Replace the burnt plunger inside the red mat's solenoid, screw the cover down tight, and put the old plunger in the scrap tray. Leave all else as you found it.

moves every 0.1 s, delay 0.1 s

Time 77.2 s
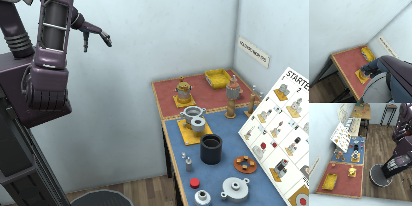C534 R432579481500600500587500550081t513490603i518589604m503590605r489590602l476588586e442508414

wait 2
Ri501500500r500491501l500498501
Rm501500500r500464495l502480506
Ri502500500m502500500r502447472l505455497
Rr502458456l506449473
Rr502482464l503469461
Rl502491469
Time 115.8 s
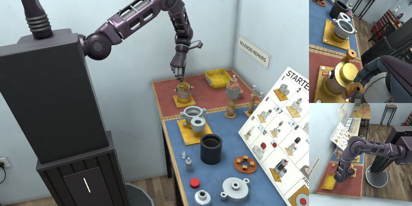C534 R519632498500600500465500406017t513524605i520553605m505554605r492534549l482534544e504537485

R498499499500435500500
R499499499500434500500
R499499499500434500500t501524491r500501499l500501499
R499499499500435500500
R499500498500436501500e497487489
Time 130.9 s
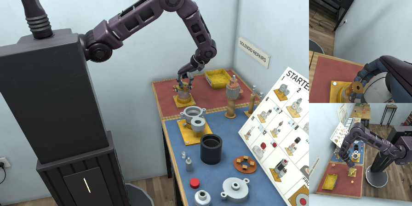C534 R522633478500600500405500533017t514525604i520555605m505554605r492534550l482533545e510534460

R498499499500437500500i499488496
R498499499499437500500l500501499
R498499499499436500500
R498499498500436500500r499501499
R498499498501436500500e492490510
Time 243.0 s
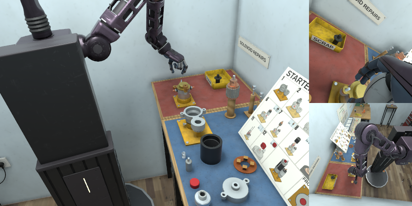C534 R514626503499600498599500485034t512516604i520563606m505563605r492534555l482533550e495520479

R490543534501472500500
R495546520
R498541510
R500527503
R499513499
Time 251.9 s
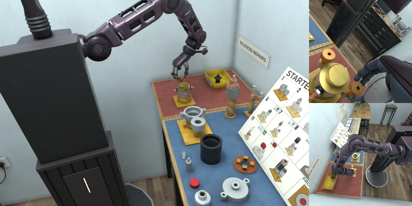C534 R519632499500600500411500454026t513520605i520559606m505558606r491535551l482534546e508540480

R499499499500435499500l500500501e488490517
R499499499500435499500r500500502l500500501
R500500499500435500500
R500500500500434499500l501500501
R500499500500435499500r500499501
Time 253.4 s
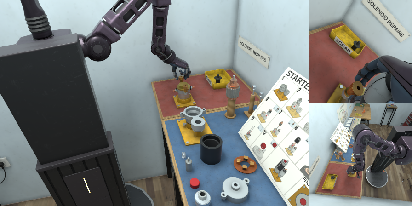C534 R519633498500600500599500515026t513520605i520558605m505558606r491533556l482533550e499524479

hold
hold
Rt499505500i500496500m500494499
R500499500500501500500
R500500500500503500500t500505500i500496500m500494500
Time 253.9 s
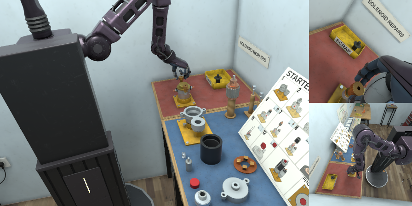C534 R519632499500600500599500515024t513521605i520557605m505557606r491533556l482533550e498524479

R499500500500508500500t500500499i500496500m501500500
R500500500500528500500t500506499i500499500m500498499
R500500500500549500500t501515496i499495499m500493497r500501498l501500499
R499500500500562499500t503524492i498492497m499489496r500500497l501500498
R499500501500566499500t505527490i498490496
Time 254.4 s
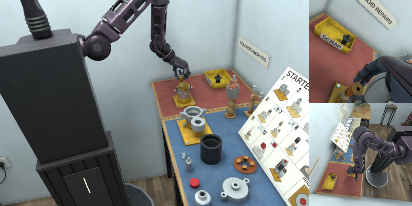C534 R519632498500600500598500481019t511522605i520553605m505553605r491534555l482533550e496525484

R499500500500567500500m499489495r500500498l501500498
R500499500500566501500t506525491r500500498l501500498
R499499500500566501500i499490497r500500498
R499500500500566501500r500500498l500500498
R499500500501567500500
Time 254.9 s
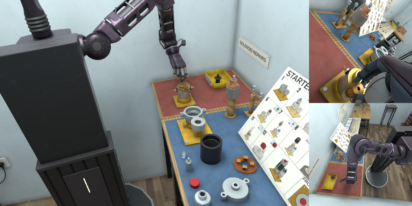C534 R519632498500600500526500404016t511524604i520553605m505553605r492534551l483533547e501533487

R499500500500566500500i498489496r500500498l500500498
R499499499500566500500
R499500500500566500500
R499500500500566500500i498488496r500501499l500501499
R499499500500565500500
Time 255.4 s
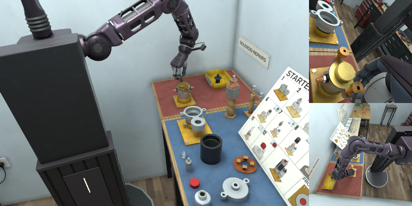C534 R519633499500600500424500435016t512524604i521554605m505553605r492533549l482533544e507540481

R499499500500565500500
R499499500500566500500
R499499500500565500500i497488496r500501499l500501499
R499499501501565500500
R499499501501564500500e496482474
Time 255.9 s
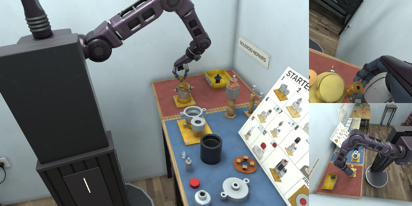C534 R519633499500600500408500540016t512524604i521554605m505553605r492534548l482534543e509536471

R499499501500561500500
R499499500499540500500m500490496r499501499
R499499500500517500500
hold
hold
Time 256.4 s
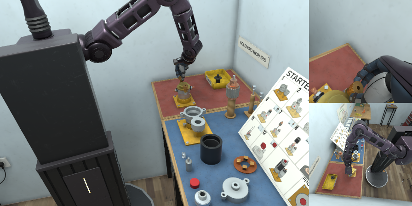C534 R519633498499600500465500594016t512524604i520554605m505553605r491536547l482535543e507529460

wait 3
R498499501
hold
hold
R498499501500498500500t502512497i499493498m500494498
R498499501500492500500t500501500i500499500m500499500
R498499501500472499500t500498500i500502500m500502500
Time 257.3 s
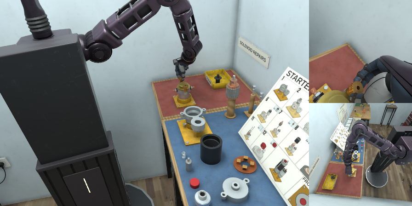C534 R519632498500600500464499593017t513524605i520554605m505553605r491536547l482535543e507529459

R498499501500450499500t500497500i500504500m500504500
R498500501499437500500i500504500m500504500
R499501500499435500500i500502500
R499500499499435500500
R499499499500435500500
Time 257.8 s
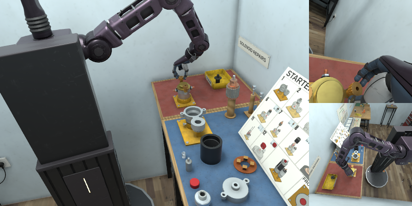C534 R519632499500600500408500540025t513520605i520558605m505557606r491536547l482535543e508535471

R499499499500436500500r500500503l500500502
R499500499500435500500r500499503l500499503
R499500499500434499500r500498506l501498505
R499500500500435499500r500499503l500499503e491496518
R499499500500436499500r500500503l500500503e484488523
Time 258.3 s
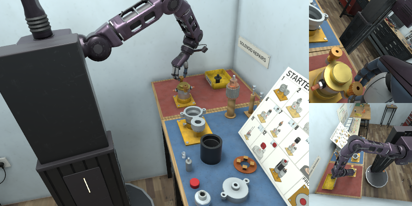C534 R519632498499600500424500435026t513520605i520558605m505558606r491535551l482534546e507540480

R499499500499436499500r500500502
R499499499499435499500l501499502
R500499499500435500500r500500502l501500501
R500499499500435500500l501500501
R500499500500435500500r500500501
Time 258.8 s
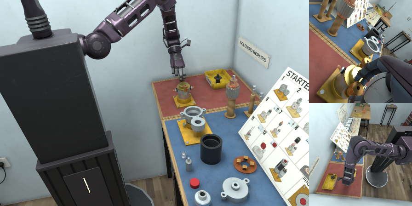C534 R519632498500600500525500403026t513520605i520558605m505558606r491534554l482533549e499532489

R500499500500437499500
R499499500500438500500e495487492
R499500500500438500500
R499500501501440500500
R499500500501457500500
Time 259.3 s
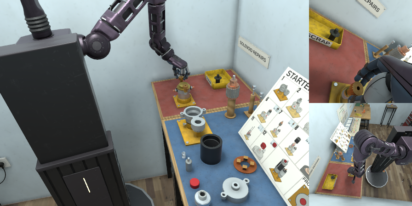C534 R519632498500600499597500477026t513520605i520558605m505558606r491534555l482533550e494524487

R498499501501479500500
hold
hold
hold
hold
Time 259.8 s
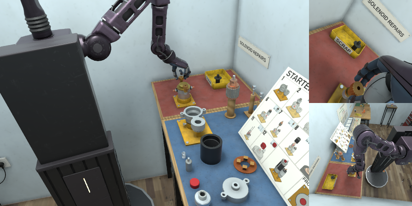C534 R519632499500600500599500515026t513520605i520558605m505558606r491534555l482533550e497523481

hold
R500500499
hold
hold
hold
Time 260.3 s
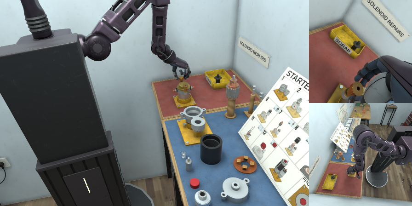C534 R519632498500600500599500515026t513520605i520558605m505558606r491534555l482533550e497524481

Rt500507500i500495500m501494500
R499500500500501500500
R499500500500502500500t500502500i500495500m500494500
R500500500500507500500t500506498i499498499m500497498
R500500500500526500500t501516495i499494498m499493497r500500498l500500499
R500499500500547499500t503525491i498491497m499490495l500500498
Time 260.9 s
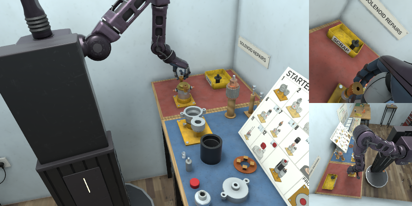C534 R519633498500600500600500508020t512521605i520554605m506554606r491534555l482533550e497524481

R500499500500559499500t504528490i498490497m499489496r500500498
R500499500500562500500r500500498l501500498
R500499500500565500500r500500498l501500498
R500500500500566500500m500490495r500500498
R500500499500566501500t506526490m500489495r500500498l500500498
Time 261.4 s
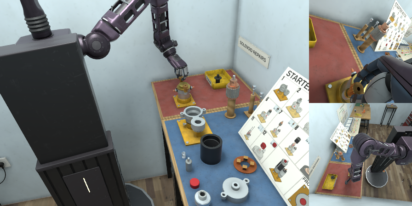C534 R519633498501600500560499420017t510523605i520553605m504553606r491534552l483533547e495527490

R499499499500566501500
R499499499500566500500r500500498l500500498
R499500499500567500500
R499500499500566500500i499489496r500501498l500501498
R499499499500565500500
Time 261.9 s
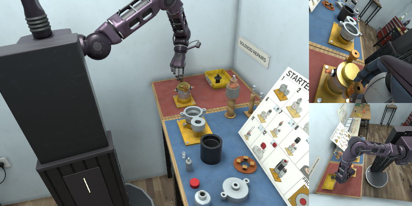C534 R519633498500600500454500411016t511524604i520553605m504553605r492534549l482533544e504537486

R499499499500566500500
R499499499500566500500
R499499500500567500500t506525490r500501499l500501499
R499499500500566500500
R499499500500566500500
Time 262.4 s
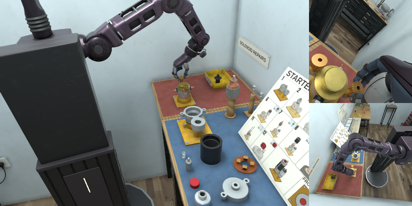C534 R519633499500600500400500502016t512524604i521553605m505553605r492535548l482535543e508539477

R499499500500566500500e498483478
R499499500500566500500
R499499500500563499500
R499499499500546500500
R499499499500522500500
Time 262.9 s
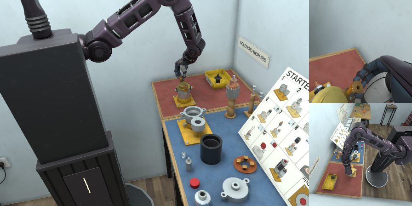C534 R519633498500600500456500590016t513525604i521554605m505553605r492536547l482535542e507530465

hold
Rt504523491i497487495m500488494
Rt503518494i497489497m500491496r500501499
Rt503516495i497490497m500492496
Rt503517495
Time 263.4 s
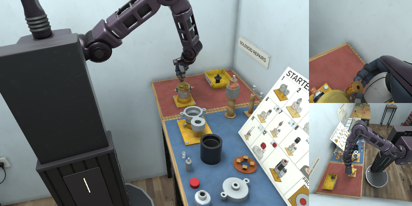C534 R519633498500600500465500594017t513525604i520555605m504553605r492536547l482535542e507529461

R498499500
hold
R498499500
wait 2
R498499500500498500500t501511497i499494498m501495498
R498499500500492500500t500502500i500499500m500499500
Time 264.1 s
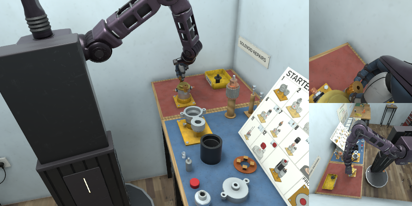C534 R519633498500600500465500594017t513524605i520555605m504553605r492536547l482535542e507529461

R498499501500472500500t500498500i500502500m500502500
R498499501500450499500t500497500i500504500m499504500
R498500501500437500500t500497500i500504500
R499500500499435500500i500502500m500502500
R499500499499436500500
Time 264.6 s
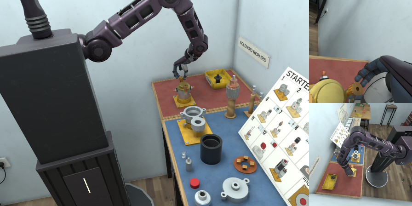C534 R519632499500600501413500550026t513520605i520559606m504557605r492536547l482535542e508533470

R499500499500436500500i500499500r500499501l500500501
R499500499500435500500t500500499m501501500r500497503l500499503
R499500499500435499500r500499504l501498505e495507521
R499499500500435499500r500499503l500499503
R499499500499434499500t500501500r500500505
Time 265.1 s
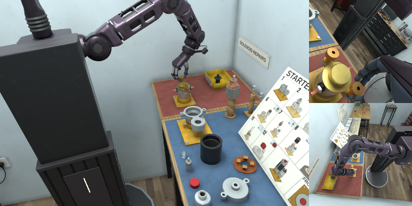C534 R519633498500600500417500444026t513520604i520558605m505558605r492535550l482533546e507540480

R499499500499435499500l500500501
R500500499500435500500r500500504
R500499499500436500500l501500501
R500499499500435500500l500500501e481479512
R499499500500435499500t499500500l500500501
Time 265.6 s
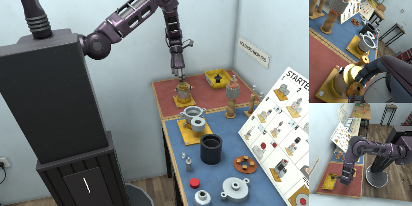C534 R519633498500600500514500401025t513521604i520558605m505558605r492534555l482533548e502535487

R499499500500435499500l500500501
R500499500500436499500l501499502
R500499499500438500500e496488491
R499499500500438500500e512494473
R499500500500438500500
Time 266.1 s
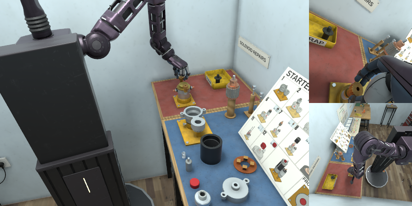C534 R519633498500600499594500466025t512520604i520558605m505558605r492534556l482532550e493525490

R498500501501456500500
hold
R499499502500496500500
hold
R500499500500500499500
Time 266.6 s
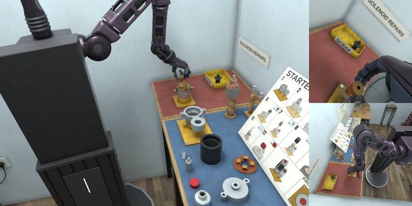C534 R519633498499600500599501516025t512520604i520558605m505558605r492534556l482532550e498524480

hold
hold
R499500500
Rt500505500i500494500m500495500
R499500501500501500500
R499499500500502500500t500505500i500494500m500495500
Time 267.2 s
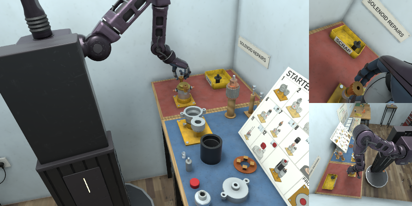C534 R519633498500600500599500515023t512521604i520557606m505557605r492534556l482532550e498524480

R499499500500503500500t501503499i500497499m500498499
R499500500500514500500t502512496i499493497m500495497r500500498l500501499
R500500500500537500500t503521493i498489496m500491496l500500498
R500499500500556500500t503525491i498488496m500489496r500500497
R500499500500564499500m499491496l501500498
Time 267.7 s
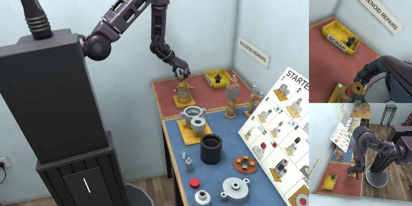C534 R519633498500600500600500492018t512523604i520553605m505553605r492534554l482533549e496524484

R499499500500565500500m499491496r500500498l501500498
R499499499500566500500r500500498
R499499499501567500500t505524491r500500498l500500498
R499499499500567500500
R499499499500566500500r500500498l500500498
